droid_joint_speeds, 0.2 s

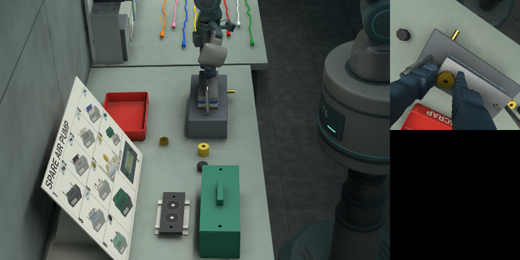R joints 24 30 117 -1 33 -20, 463 -195 131, -1 -1 -100, 5 100 -1, 29. Torso joints 264. Camera 965 1348 1146, -22 -77 -60, -95 30 -2

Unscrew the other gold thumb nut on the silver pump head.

[-0.01, 0.05, -0.09, -0.03, 0.03, 2.23, 0.68, 0.000]
